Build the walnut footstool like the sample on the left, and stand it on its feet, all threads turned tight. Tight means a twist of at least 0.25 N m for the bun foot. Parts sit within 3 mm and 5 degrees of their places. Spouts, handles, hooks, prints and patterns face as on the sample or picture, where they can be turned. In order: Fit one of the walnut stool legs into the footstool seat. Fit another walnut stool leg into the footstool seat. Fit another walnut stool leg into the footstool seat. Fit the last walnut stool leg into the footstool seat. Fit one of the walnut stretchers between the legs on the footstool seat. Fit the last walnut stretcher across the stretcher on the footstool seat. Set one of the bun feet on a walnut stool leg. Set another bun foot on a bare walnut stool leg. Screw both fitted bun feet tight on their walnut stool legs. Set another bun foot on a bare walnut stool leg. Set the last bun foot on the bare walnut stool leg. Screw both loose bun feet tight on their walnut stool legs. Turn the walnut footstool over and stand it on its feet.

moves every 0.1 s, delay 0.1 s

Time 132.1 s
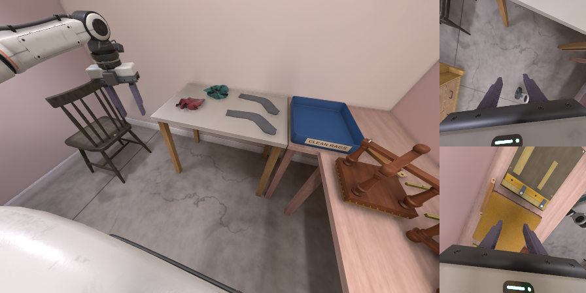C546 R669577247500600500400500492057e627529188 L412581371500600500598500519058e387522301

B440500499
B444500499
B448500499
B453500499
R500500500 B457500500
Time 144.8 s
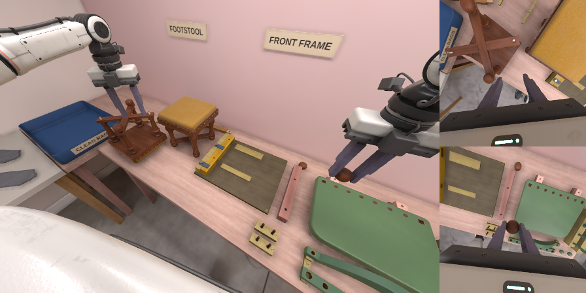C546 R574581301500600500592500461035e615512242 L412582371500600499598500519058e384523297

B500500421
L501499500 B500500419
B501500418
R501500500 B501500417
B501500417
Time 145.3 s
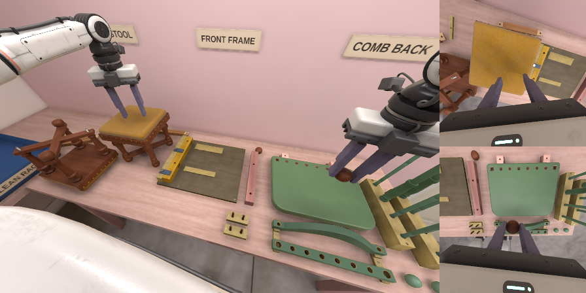C546 R574581301500600500592500461035e615512242 L412582371500600499598500519058e384523297

B501500418
B501500420
B501500422
B501500425
B500500428
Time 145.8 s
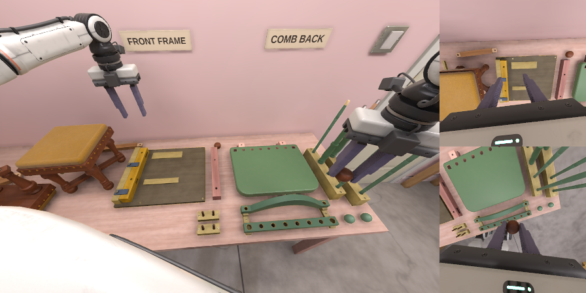C546 R575581301500600500592500461035e616512242 L412582371500600499598500519058e384523297

B500500432
B501500436
R499500500 L499500500 B501500441
B500500447
B500500453
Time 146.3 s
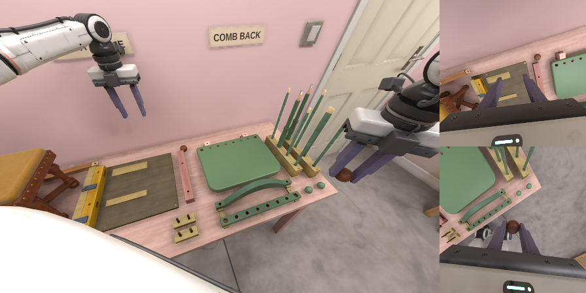C546 R574581301500600500592500461035e616512240 L412582371500600499598500519058e385522298

L499500499 B501500459
B501500465
R500500501 B500500472
B500500479
L499500499 B500500486
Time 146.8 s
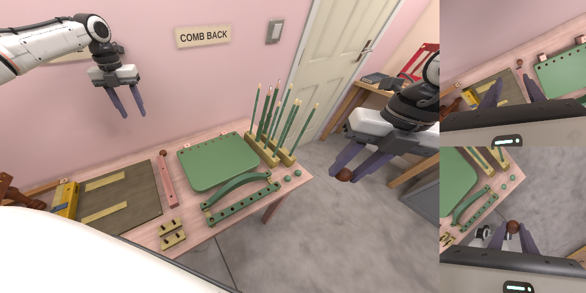C546 R574581301500600500592500461035e616512239 L412582370500600500598500519058e386523300

R499500501 L498500500 B500500493
L499500500
hold
hold
hold
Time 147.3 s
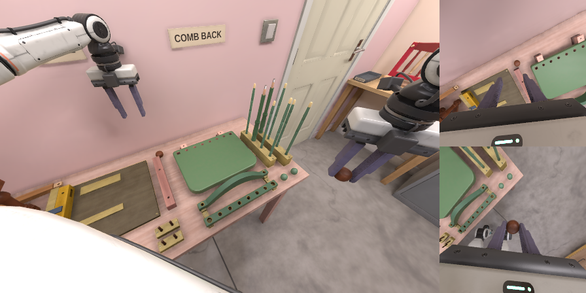C546 R574581301500600500592500461035e616512239 L411582370500600500598500519058e386523300

L502515500
L504531501
L506544502
L507550502
L507553502
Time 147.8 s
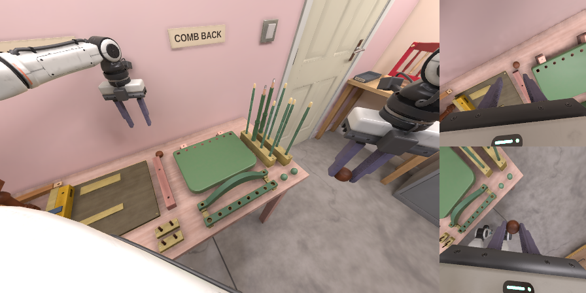C546 R574581301500600500592500461035e616512239 L413597371500600499598500519058e386527301

L508552502e506513506
L507550502e508513508
L506545502e508513507
L505535501
L504524501
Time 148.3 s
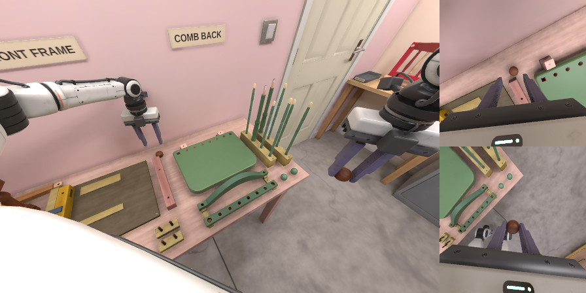C546 R574581301500600500592500461035e616512238 L417624372500600499598500519058e390535305

L502512501
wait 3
L500500500
hold
hold
L500514500
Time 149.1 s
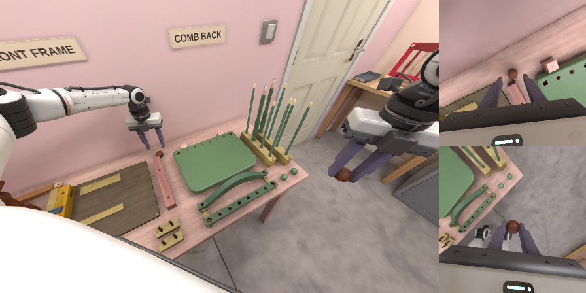C546 R574581301500600500592500461035e616512239 L418628372500600500598500519058e391537306

L500527500
L499530500
L500525500
L500520500
L500514501
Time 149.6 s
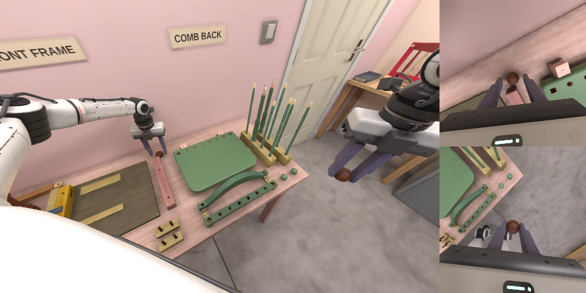C546 R574581301500600500592500461035e616512239 L418641372500600499598500519058e394543307

L500507500
L500502500
hold
L500500500500500500460
L500500500500500500460
L500500500500500500460
hold
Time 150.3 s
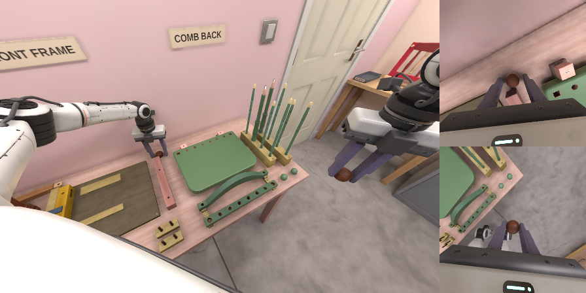C546 R574581301500600500592500461035e616512239 L418644372500600500598500519058e395545308

L500500500500500500460
L500500500500500500490
L500500500500500500490
L500500500500500500490
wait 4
R504500512 L500485500500499500500
R509500524 L501469500500498500500e493483498
R512501533 L507459499500497500500
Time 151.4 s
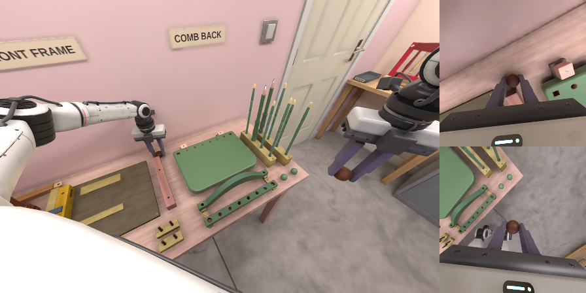C546 R575581303500600500592500461035e616512240 L418642372500600500598500519036e394544307

R514501538 L516457496499496500500
R514500538 L530463492499494500500
R513501535 L541473489500492500500
R510501527 L547479488500492500500
R507500519 L548480488499492500500e516489510
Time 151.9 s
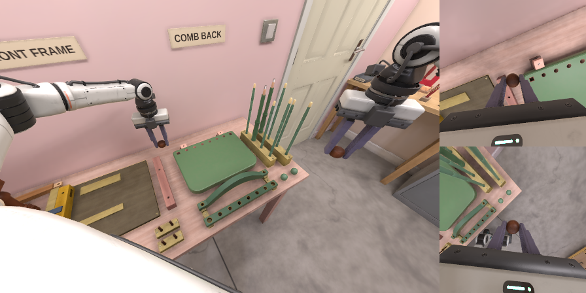C546 R582581322500600499592500461035e608515252 L430621369500600500596500529036e392534307

R504500510 L549481487499492500500e518487510
L549481487500492500500e519490510
L548481487500492500500e521490510
L548480488500492499500e524490511
L548481487499492499500e526489510
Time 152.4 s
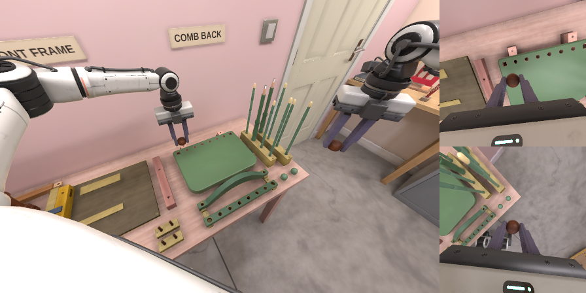C546 R584581327500600500592500461035e605515255 L457610362499600500590500543036e403528312

L549481488500492499500
L549481488500492500500
L548481487500491500500
L548481488500491500500
L548480488500492499500e538489505
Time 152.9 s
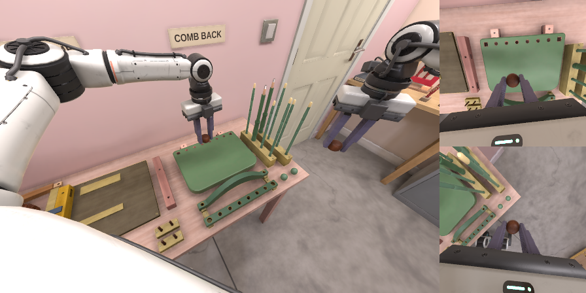C546 R584581327500600500592500461035e605515255 L483600355500600500582500557036e419523318

L548480488500492499500e538488502
L548481487500492500500e540490500
L548481487500492500500e542492498
L548481488500492499500e542492495
L545482489500492499500e541493493
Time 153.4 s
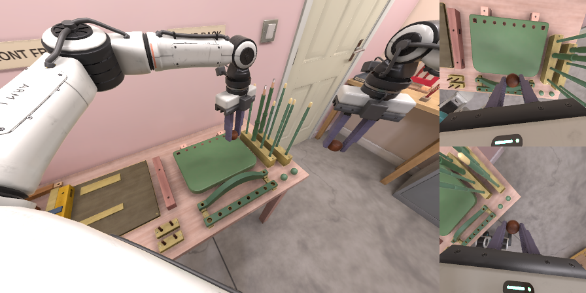C546 R584581327500600500592500461035e605515255 L510589349499600499572501569036e442518319

L541483490501493500500e539495491
L532487492501495500500e531496491
L522492494500497499500e521497493
L511496498500498499500e510500497
L503499500e503499499
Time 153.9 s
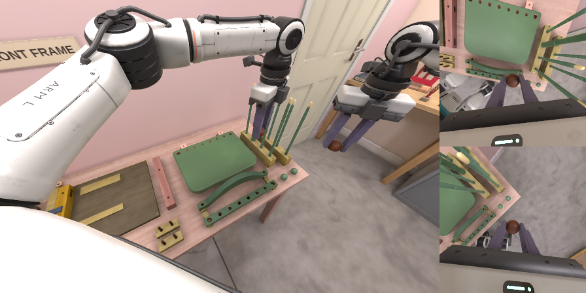C546 R584581327500600500592500461035e605515255 L530581343500600499563500577036e461515314

L500500500e500499500
hold
hold
B497500501
B491500502
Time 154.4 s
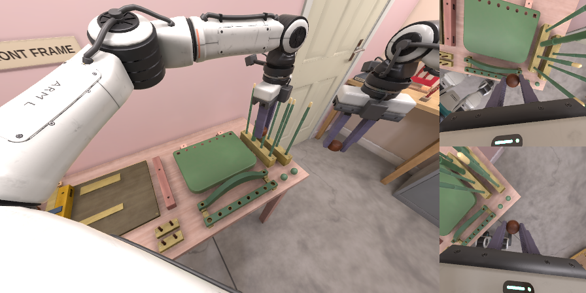C546 R584581327500600500592500461035e605515255 L531581343500600500563500578036e461515314

B485500503
B478500504
B472500505
B467500506
B462500508
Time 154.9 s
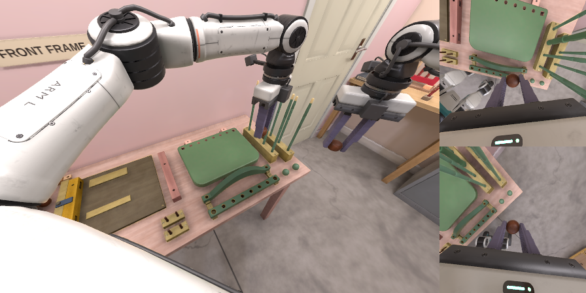C546 R584581327500600500592500461035e605515255 L531581343500600499563500578036e461515314

B456499509
B451499510
B447500510
B443500511
B439499512
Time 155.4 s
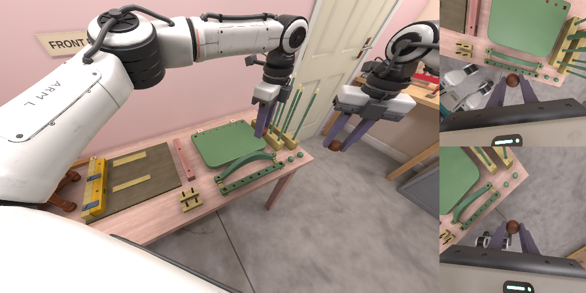C546 R584581327500600500592500461035e605515255 L531581343500600500563500578036e461515314

B436499513
B433499513
B431499513
B430499514
B429499514
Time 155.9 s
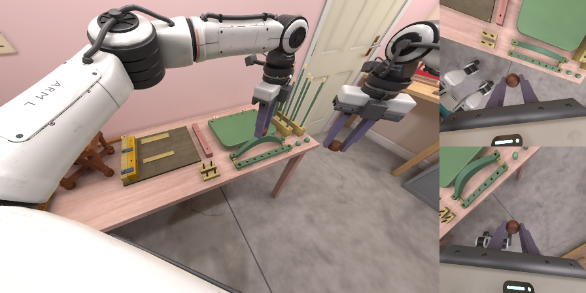C546 R584581327500600500592500461035e605515255 L531581343500600500563500578036e461515314

B428499514
B428499514
B429499514
B430499514
B431500513
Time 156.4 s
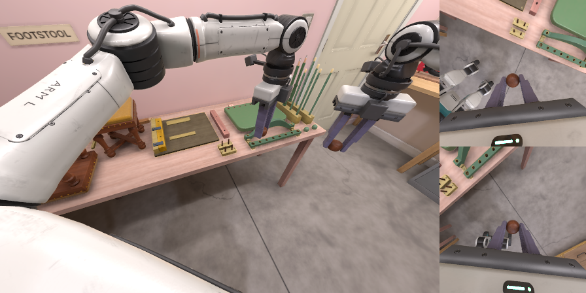C546 R584581327500600500592500461035e605515255 L531581343500600500563500578036e461515314

B433500513
B436499513
B440499512
B444499511
B447499510
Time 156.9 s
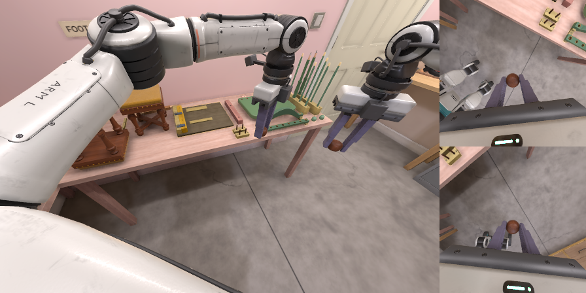C546 R584581327500600500592500461035e605515255 L531581343500600500563500578036e461515314

B451500510
B457500509
B462500507
B467500506
B473500505
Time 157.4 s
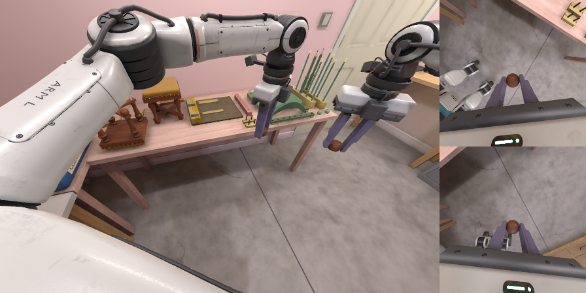C546 R584581327500600500592500461035e605515255 L531581343500600500563500578036e461515314

B479500504
B485500503
B492500502
B498500502
B504500506
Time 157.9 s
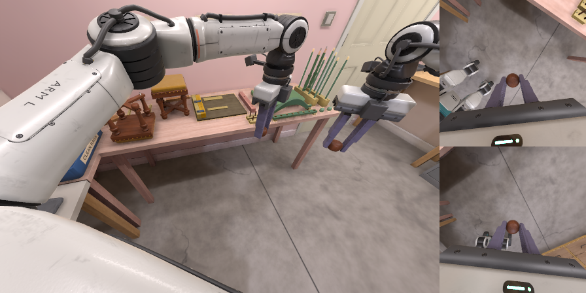C546 R584581327500600500592500461035e605515255 L531581344500600500563500578036e461515314

B509500513
B514500522
R499500501 B519500530
L499501501 B525501538
B530501545
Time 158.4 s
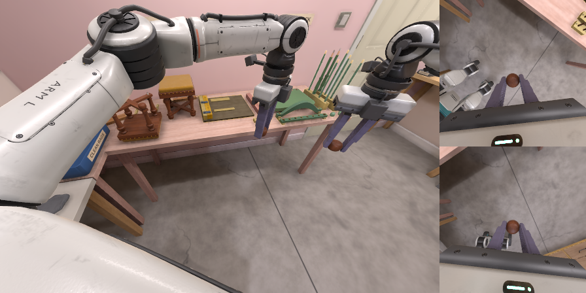C546 R584581327500600500592500461035e605515255 L531581343500600500563500578036e461515314

B534502552
R499500501 L499500500 B537502559
R499500501 B541503564
B545503569
B548503573
